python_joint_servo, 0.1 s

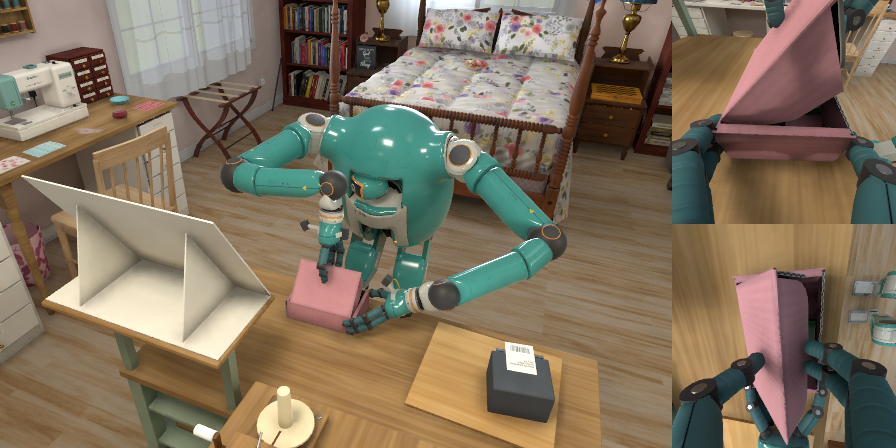R joints 103 40 -63 108 79 -97 -94, 468 -11 120, 17 3 -99, -99 -3 -17, 40, tips 0 -28 145, 12 29 147, -12 28 147. L joints 65 67 -56 102 131 -41 16, 481 81 37, 2 -88 -48, -100 -2 0, 117, tips 0 68 147, 12 -67 147, -12 -67 148. Torso joints 403. Base. Camera 1393 394 884, -79 -33 -52, -39 92 1
right.servo_j([1.800, 0.707, -1.094, 1.883, 1.375, -1.700, -1.646])
right.gripper.move(0.040)
right.move_thumb(0.000, -0.028, 0.145)
right.move_index(0.012, 0.029, 0.147)
right.move_middle(-0.012, 0.028, 0.147)
left.servo_j([1.132, 1.173, -0.975, 1.777, 2.284, -0.714, 0.272])
left.gripper.move(0.117)
left.move_thumb(0.000, 0.068, 0.147)
left.move_index(0.012, -0.067, 0.147)
left.move_middle(-0.012, -0.067, 0.148)
torso.move(0.403)
base.move(0.000, 0.000, 0.000)

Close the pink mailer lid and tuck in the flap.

right.servo_j([1.767, 0.704, -1.122, 1.918, 1.313, -1.674, -1.610])
right.gripper.move(0.037)
right.move_index(0.012, 0.027, 0.147)
right.move_middle(-0.012, 0.026, 0.147)
left.servo_j([1.132, 1.173, -0.975, 1.776, 2.285, -0.714, 0.273])
left.gripper.move(0.103)
left.move_thumb(0.000, 0.057, 0.149)
left.move_index(0.012, -0.059, 0.150)
left.move_middle(-0.012, -0.058, 0.150)
